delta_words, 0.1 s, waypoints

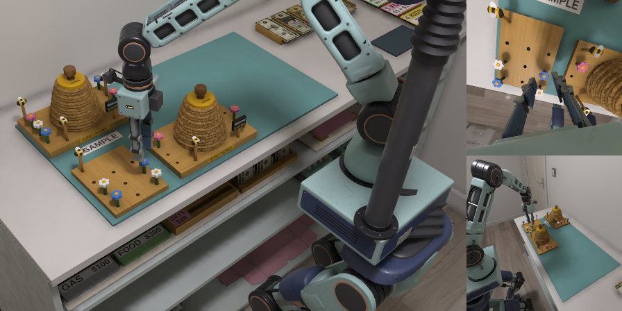R -166 914 1035, 0 100 0, 29 0 96, 37. Base. Camera 1021, 3 67 74, 100 -5 0

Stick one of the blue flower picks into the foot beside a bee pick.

R down 25 near 1 tipaway 0 B500500500
